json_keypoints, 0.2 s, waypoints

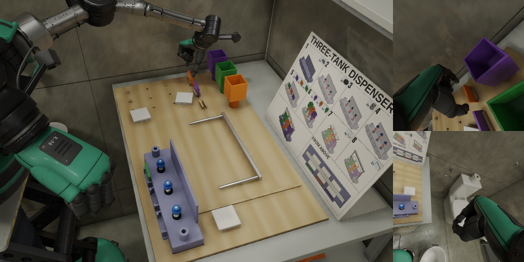R 312 -237 321, 0 1 -100, 90 -44 -1, 0, tips 15 37 123, 17 49 125, 7 44 68, -10 41 61, -22 40 55. L 539 486 73, -24 -4 -97, 17 -98 -1, 37, tips 15 -11 124, 15 -82 125, 6 -43 74, -10 -41 66, -21 -39 60. Base. Camera 413 -546 729, 10 73 -68, 99 -14 0
{"right": {"points": [312.6, -238.0, 441.0, 303.2, -232.9, 321.1, 321.2, -241.6, 321.0], "thumb": [15.3, 37.2, 122.8], "index": [17.5, 48.8, 124.8], "middle": [6.7, 44.1, 68.4], "ring": [-9.8, 41.2, 60.8], "little": [-21.6, 40.1, 55.0]}, "left": {"points": [568.8, 490.4, 189.1, 544.4, 458.3, 72.6, 534.5, 513.9, 73.1], "thumb": [14.8, -11.2, 124.1], "index": [14.9, -82.4, 125.5], "middle": [6.1, -43.1, 74.0], "ring": [-9.9, -40.6, 66.3], "little": [-21.1, -39.0, 59.7]}, "base": [0.0, 0.0, 0.000]}

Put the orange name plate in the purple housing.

{"right": {"points": [312.6, -238.2, 440.9, 303.1, -233.1, 321.0, 321.1, -241.8, 320.9], "thumb": [15.4, 39.1, 121.8], "index": [17.3, 50.7, 124.7], "middle": [6.7, 44.1, 68.7], "ring": [-9.9, 41.1, 61.2], "little": [-21.4, 39.8, 55.3]}, "left": {"points": [567.3, 491.3, 178.9, 543.5, 458.2, 62.5, 534.1, 514.1, 62.4], "thumb": [14.7, -11.2, 124.1], "index": [14.9, -81.8, 125.5], "middle": [6.1, -43.1, 74.1], "ring": [-10.0, -40.7, 65.8], "little": [-20.8, -38.9, 59.7]}, "base": [0.1, 0.0, 0.000]}
